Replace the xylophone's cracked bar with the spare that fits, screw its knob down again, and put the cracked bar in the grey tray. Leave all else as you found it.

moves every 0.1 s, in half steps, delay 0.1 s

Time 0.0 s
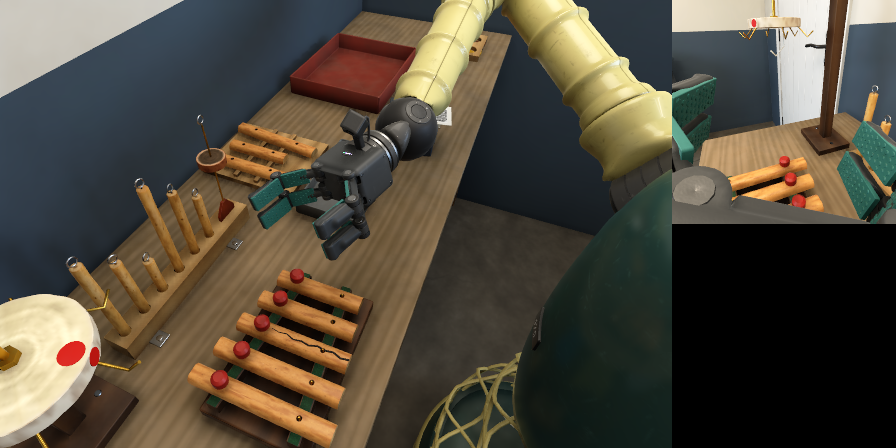C547 R484587330433507427431531566112e581562476

hold
B496500502
B487500506
B475500512
B462499518
B452499523
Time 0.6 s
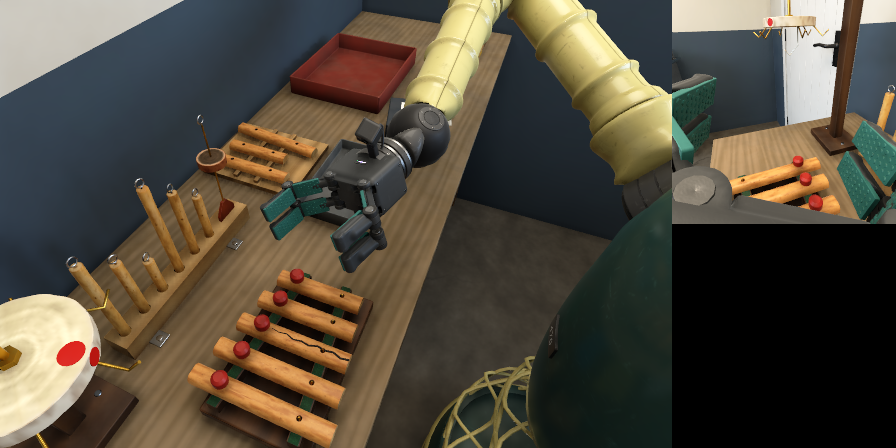C547 R490588324434507425430531564112e583562473

R501498496 B444499526
B439498528
B437498530
B438498528
B441499526
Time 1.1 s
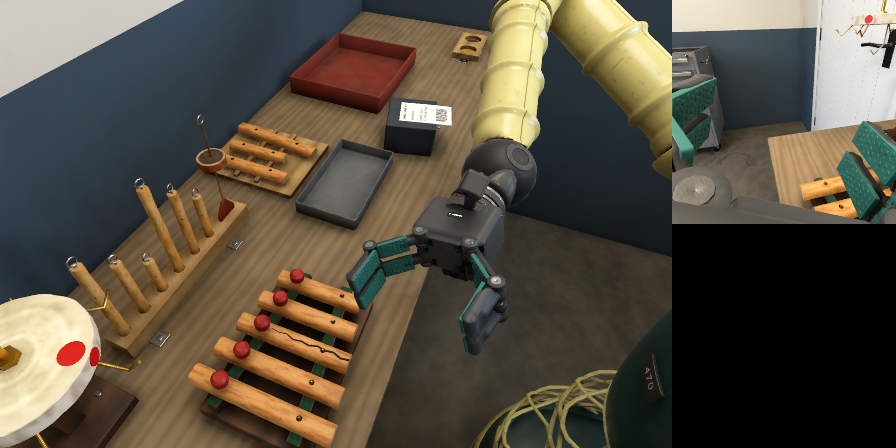C547 R518587298443507418423531556112e594562457

B448499523
B458499520
B469499514
R497502501 B481500508
hold
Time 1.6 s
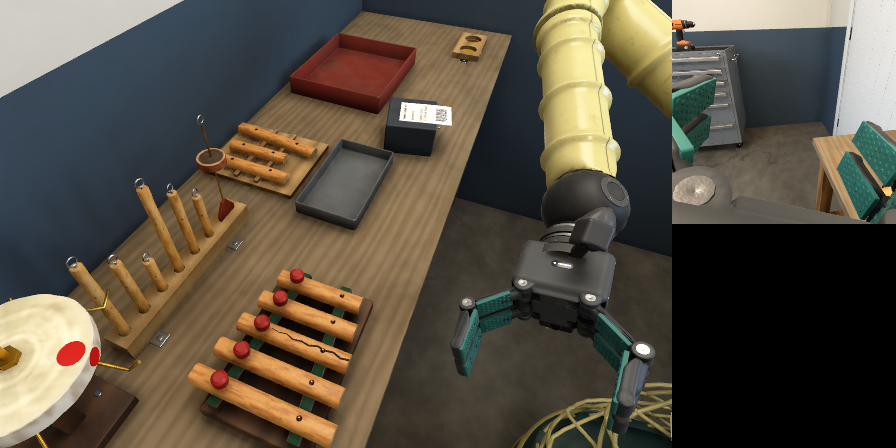C547 R540587283449507414419530551112e605562446

hold
hold
hold
hold
hold
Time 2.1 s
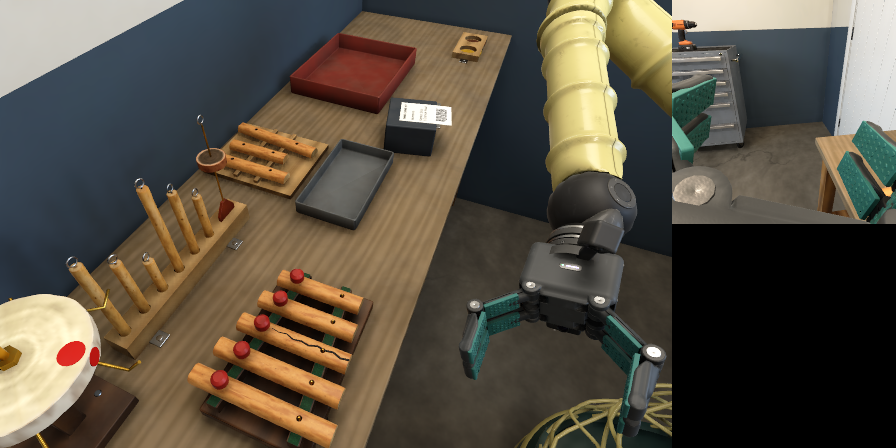C547 R541587283449507414419531551112e606562445

E495499
E476496
E445490
E411484
E383479
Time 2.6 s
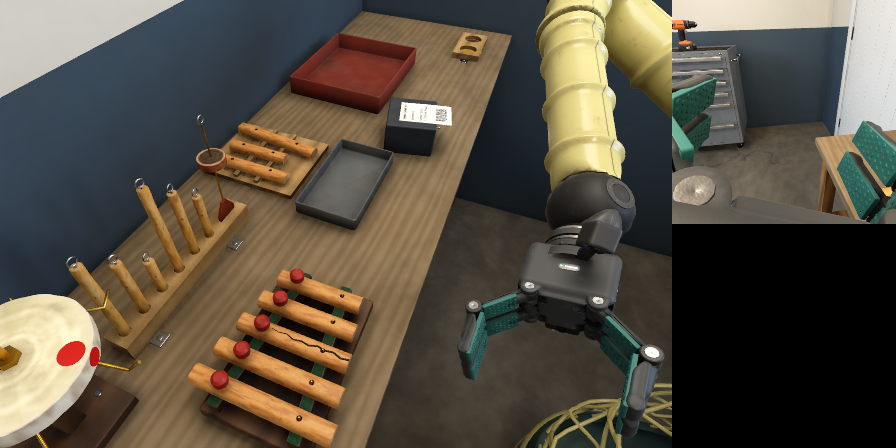C547 R540587283449507414419531551112e606562445

E366477
E362476
E373478
E398482
E434489
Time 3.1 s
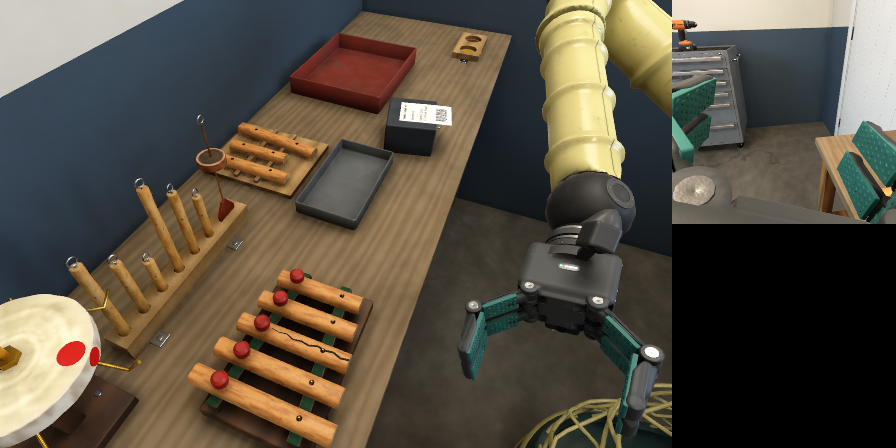C547 R540587283449507414419531551112e606562445

hold
hold
hold
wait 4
R497500499
R489498501499502498500
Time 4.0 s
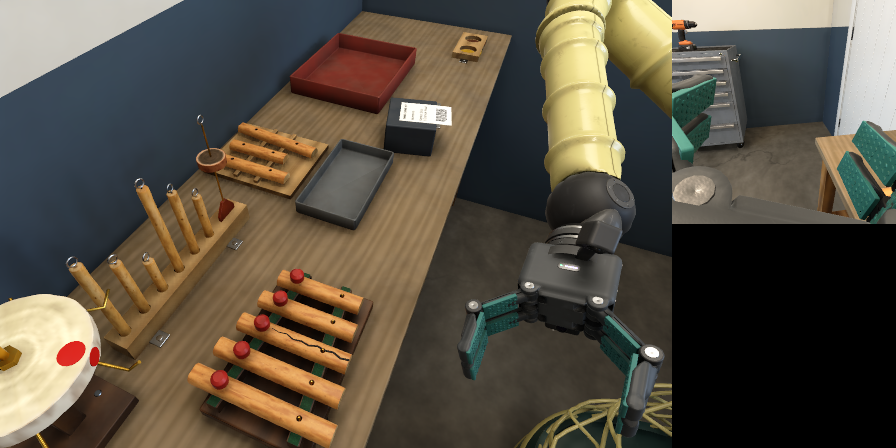C547 R540587283449507414419531551112e606562445

R475494504499508498500
R461492507496512497500e490498494
R445490511495516496500e486504494
R431490518496520493500e485504492
R417488523496524493500
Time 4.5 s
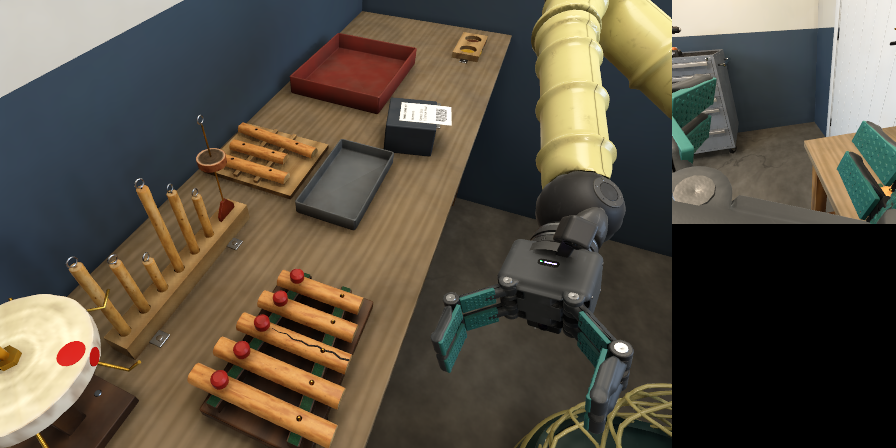C547 R532586284443506418424534556112e604562444

R407490526495528491500e477496483
R398492533494532489500e474498480
R391496541495536487500e471500479
R386500549496540484500e467500476
R386506553497542481500e465498473
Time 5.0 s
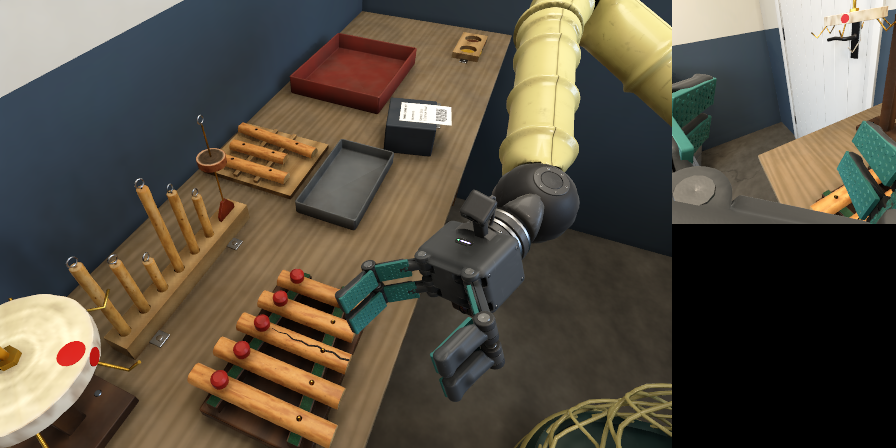C547 R506583293424510436445543572112e598561439

R387512559501542479500e466496470
R391518564501544477500e464500469
R399526566501544472500e462502466
R409534568503544467500e462500466
R422540566504542464500e460500462
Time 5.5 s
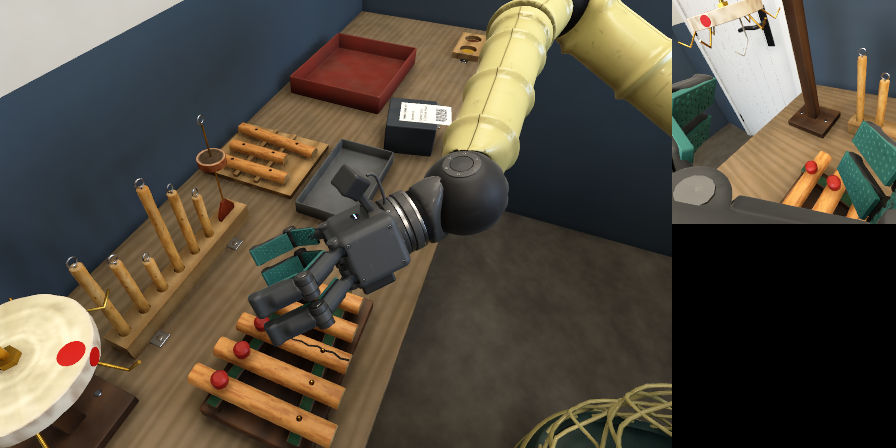C547 R476587309409527468486551585112e588561432

R437542560505538461500e463500463
R451546553505536459500e462504461
R465548545504532455500e461504460
R477548539503528453500e463504460
R491544530503524453500e466504461
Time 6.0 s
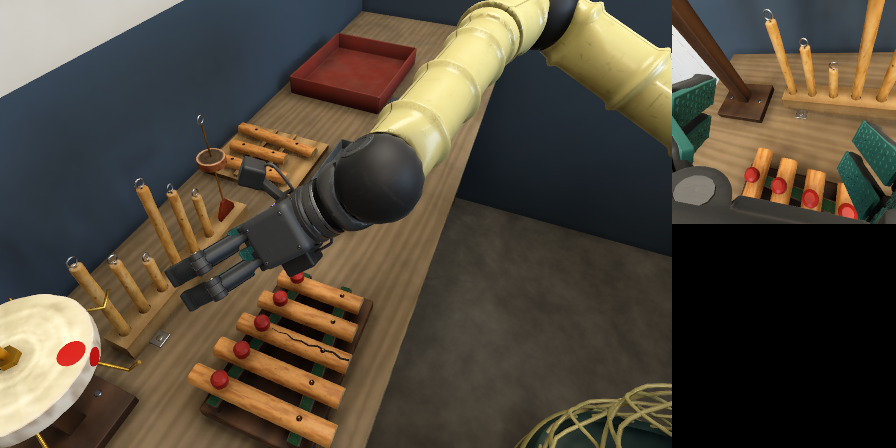C547 R460599325420560500532544584112e578563422

R503542519502518452500e465506460
R510536511500514453500
R514530502498510454500
R521522496496506457500
R524516490494504458500
